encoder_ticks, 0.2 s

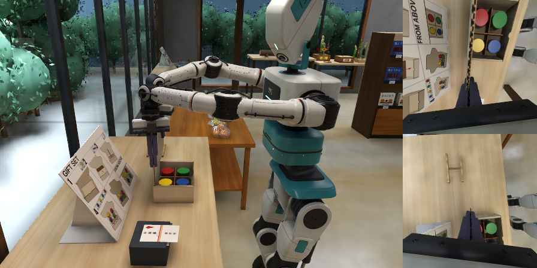R joints 104 8 -117 49 -70 91 -37, 588 -155 200, -6 -20 -98, -96 28 0, 2. L joints 95 3 -96 40 89 -99 -45, 604 131 200, -4 20 -98, -99 -17 0, 2. Torso joints 401. Base. Camera 508 1104 703, -8 -93 -37, -100 8 1
3228,2136,721,2608,1247,3081,1627,2,3128,2088,957,2503,3062,924,1539,2,401,0,0,2048

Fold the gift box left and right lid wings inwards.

3232,2132,709,2601,1289,3095,1786,0,3122,2082,973,2491,3073,897,1705,0,400,0,0,2048
